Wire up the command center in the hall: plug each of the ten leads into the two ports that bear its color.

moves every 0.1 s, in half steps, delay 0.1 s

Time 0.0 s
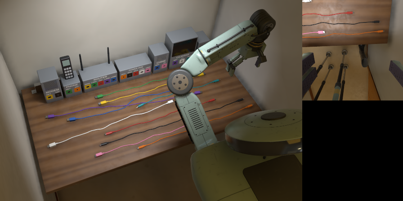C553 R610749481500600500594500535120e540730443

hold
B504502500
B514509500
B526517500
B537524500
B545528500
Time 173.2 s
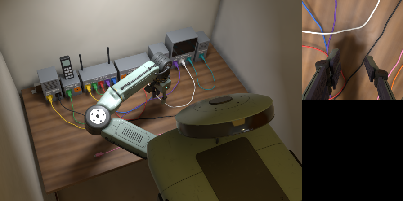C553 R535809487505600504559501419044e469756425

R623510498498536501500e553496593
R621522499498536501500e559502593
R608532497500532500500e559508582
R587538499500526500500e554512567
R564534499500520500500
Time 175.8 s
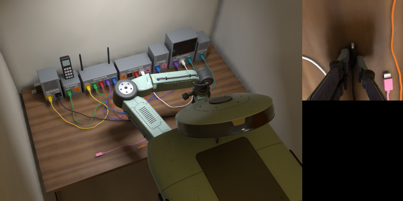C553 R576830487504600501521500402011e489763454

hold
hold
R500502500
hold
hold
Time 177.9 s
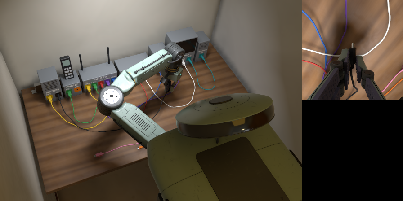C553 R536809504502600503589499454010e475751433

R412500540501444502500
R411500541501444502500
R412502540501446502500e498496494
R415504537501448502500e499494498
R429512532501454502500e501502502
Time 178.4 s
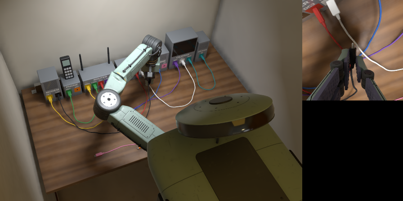C553 R511809515501600503600499505010e474751431

R443524526500464500500e500510504
R457534521500474500500
R468538517501480502500
R477536513501484502500
R480530510500488500500
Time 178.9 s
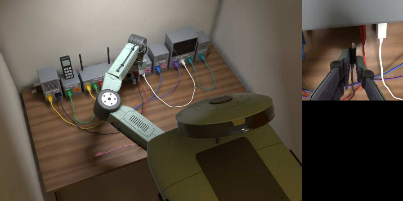C553 R498817521499600503594500534010e474755433

R486522508500490500500
R493512505
R498504501
hold
hold
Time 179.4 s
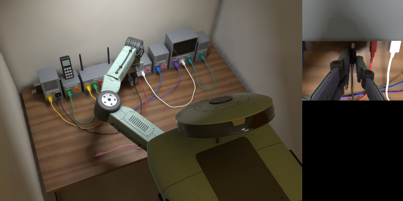C553 R495821523499600503592500539010e473757433

hold
R497500508500496500500
R495498515501494502500
R495500515
R494500513
R494500513502500499500
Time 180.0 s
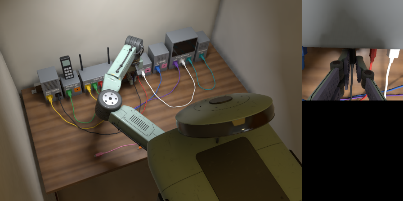C553 R494821525498600503591500541010e475758436

R494500513
R492500518e509496512
R489500521
R489500521
R490502523
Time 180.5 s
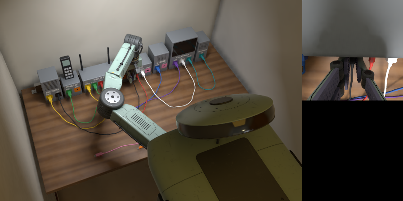C553 R493821527499600502591500541010e477758438

hold
hold
R495500510
R497500503
R498500501
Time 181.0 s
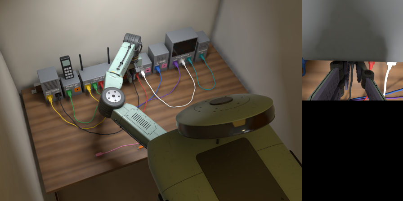C553 R493821528499600502591500541010e476758438

R500500500
R500500500
hold
hold
R500500500500500500510
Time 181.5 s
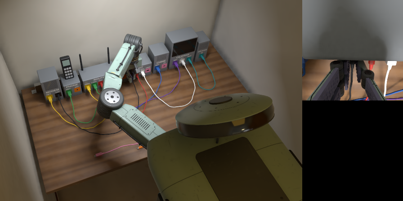C553 R493821528499600503591500542010e476758437

R500500500500500500509
hold
hold
R499496498
R500490496
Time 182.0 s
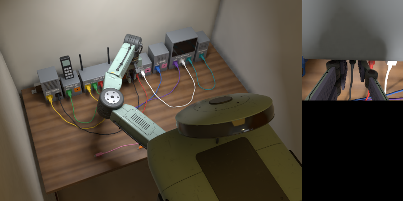C553 R493821528499600503591500542019e476758437

R509478490500504500500
R517466483500508500500
R534462470500518500500e494472479
R552466457500534500500e492470473
R567472445500544500525
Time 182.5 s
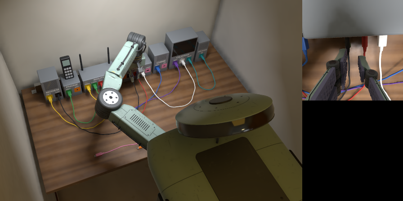C553 R501812521499600504596500527019e474752432

R576482437498548501500
R582490434498552501500
R583496432497554499500e490496480
R582500430499554498500e494494483
R584500429499552498500e496500491
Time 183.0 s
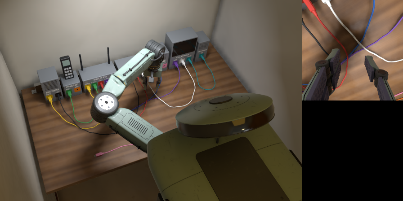C553 R523809503500600505598501478044e471750425

R584500429497552499500e497504499
R586500429497554499500e500504506
R586502429497554499500e505504513
R586502429499554498500e510504520
R585506431499552498500e513506527
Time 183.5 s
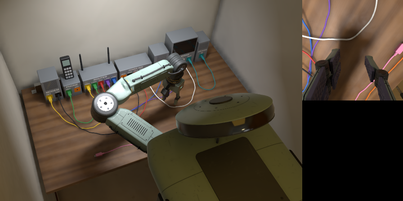C553 R544810485502600503578501438044e472750426

R583516432498550501500e517510539
R572530441498546501500e518516540
R557540453499536498500e516520537
R541538467499526498500e513520529
R526528479499516498500e510514520
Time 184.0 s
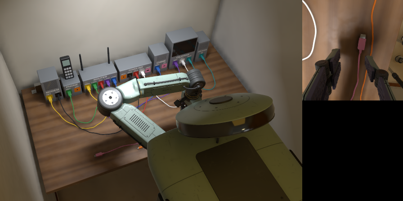C553 R563817469502600503545501411044e477754437

R515518488499508498500
hold
hold
hold
hold
R500512500498502501479
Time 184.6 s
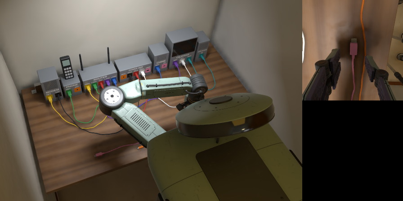C553 R565820467503600502542501409044e477755438

R501524497
R501532497500504500500
R499536498500504500500
R500532500
R502526499
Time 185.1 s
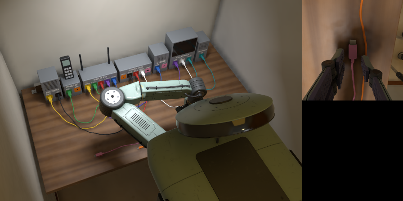C553 R565827467503600501540500408023e477759440

R500518500
R500510500
hold
hold
R500502500500500500477
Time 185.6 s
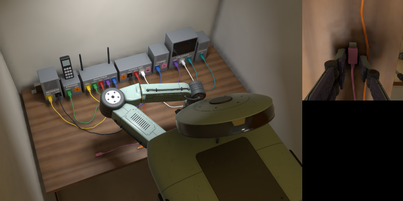C553 R565830467503600501540500408023e477761440

hold
hold
hold
hold
hold
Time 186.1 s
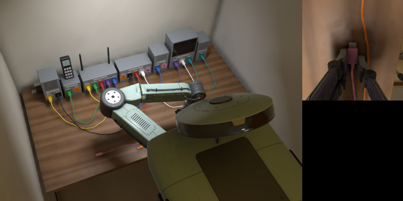C553 R565830467503600501540500408015e477761440

hold
hold
R500492500e501490497
R501480502e501484497
R501460508500498500500e504478499
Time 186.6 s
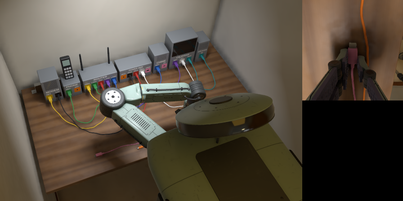C553 R565829467503600501540500408015e477759440

R505444519500494500500e510474503
R510440543498488501500e522470517
R516442569499480503500e536468531
R522458592499474503500e548474546
R524480607499468503500e554484552
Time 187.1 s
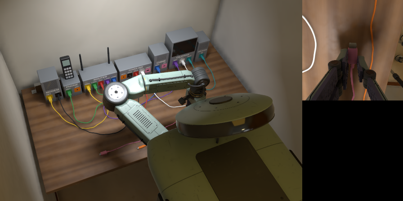C553 R568815479502600500550500414015e485751446

R513494608499462503500e548492546
R497500598501460502500e536498531
R467502583503454501500e510498509
R439502564504450500500e487498488
R420502554504446500500e474498476
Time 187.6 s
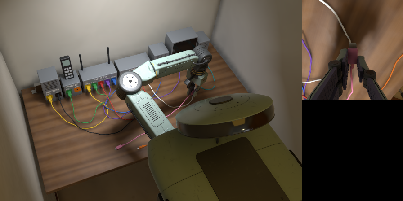C553 R566813505500600499579499439015e491750452

R416502549502444499500e476498475
R415502547502444499500
R415500545503446501500
R415500545503446501500
R417500547503446501500e491496488
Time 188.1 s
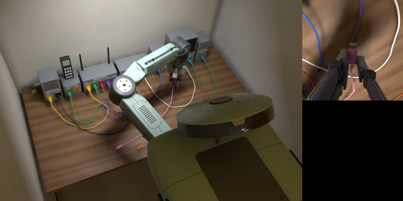C553 R545813517501600501598500482015e486750447

R421504545503446501500e495496493
R428508542503452501500e497502499
R441518535501464502500e500508504
R456524530501474502500
R468528523503482501500
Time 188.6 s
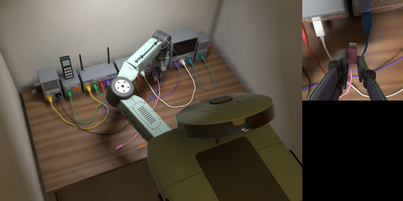C553 R524816529499600502595500530015e485752447

R479524517503488501500
R485518512501492502500
R492510507500494500500
R497504503
hold
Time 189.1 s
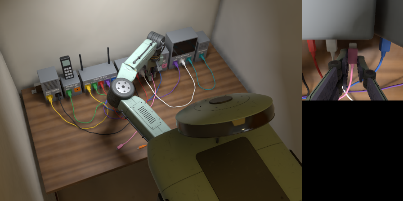C553 R519821533498600503592500540015e485755448

hold
R498500507
R495498515503498501500
R495500515
R494500513
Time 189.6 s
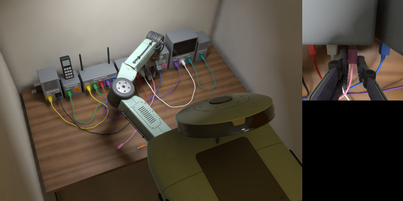C553 R518821535498600504592500540015e486755449

R494500513
R495500515
R494500517
R491500523
R491502523
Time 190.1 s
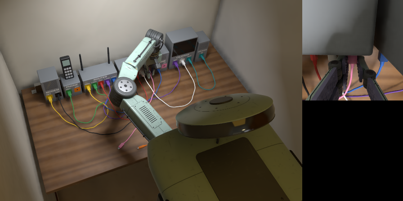C553 R517821537498600502591501540015e488757451

R491502523e507496506
hold
hold
R496502512
R498502505
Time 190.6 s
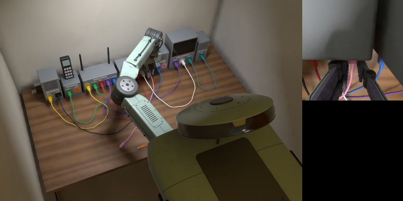C553 R517821538498600501591501541015e489756452

R499502503
R501500502
R501500502
hold
hold
R501500502502502499510
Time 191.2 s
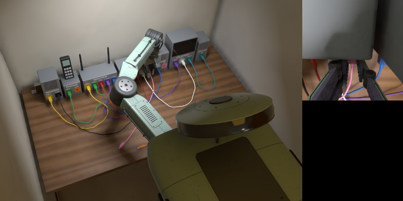C553 R517821538498600503591500541015e488756451

R500500500502502499508
hold
R500500500500500500500
R500496500
R500490496
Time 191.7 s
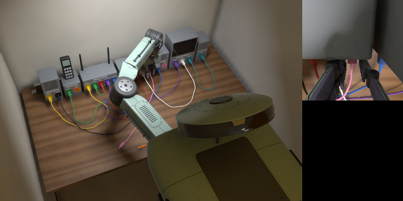C553 R517821538498600504592500540023e487756450

R499478487500496500500
R497464475500490500500
R487460456500478500500e477464462
R474466431500462500500e464458439
R465474413500452500540e454466425
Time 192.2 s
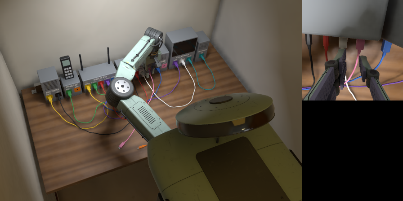C553 R514812528497600504583500555023e482748441

R464482405497446499540e448492419
R462490401497444499540e450498414
R462496399497444499540e451508410
R463498397499444498540e455510406
R462500395499442498537e464500400
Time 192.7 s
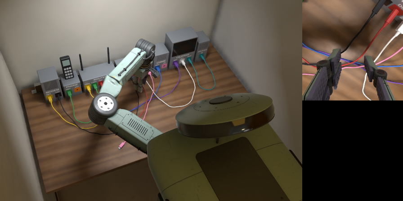C553 R504809501496600503544499590050e468747416

R463500397497444499500
R463500397497444499500
R461502393497442499500e481516394
R461500393497442499500e487522392
R461502393497442499500e500506387
